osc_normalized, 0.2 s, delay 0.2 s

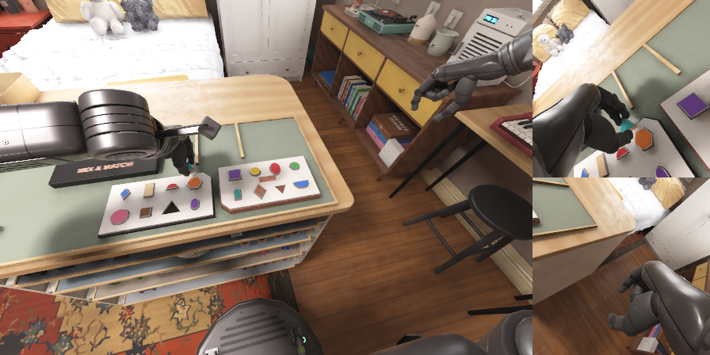R 474 -498 145, -1 0 -100, 90 43 -1, 24, tips 15 20 124, 15 74 126, 6 43 74, -10 40 66, -22 39 60. L 483 84 61, 0 0 -100, -100 6 0, 15, tips 16 -30 124, 24 -62 125, 6 -57 126, -10 -41 57, -21 -41 51. Base. Camera 152 -20 418, 58 -16 -80, -22 -98 3

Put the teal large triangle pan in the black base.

[0.000, 0.000, 0.000, 0.000, 0.000, 0.000, 0.49, 0.000, 0.000, 0.000, 0.000, 0.000, 0.000, 0.000, 0.000, 0.000, 0.000, 0.000, 0.000, 0.000, 0.000, 0.000, -0.161, 0.083, -0.026, -0.001, -0.001, 0.025, 1.00, 0.000, 0.000, 0.000, 0.000, 0.000, 0.000, 0.000, 0.000, 0.000, 0.000, 0.000, 0.000, 0.000, 0.000, 0.000, 0.000, 0.000, 0.000]
